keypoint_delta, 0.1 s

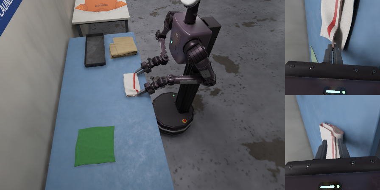R -46 1066 1066, -83 53 -16, 52 85 10, 27. L -25 1072 831, -87 47 -16, 46 88 9, 3. Base. Camera 1105, 0 80 60, 100 0 0

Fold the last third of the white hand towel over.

R497503499500499500500499500 L500500500498496500502504501 B500500500
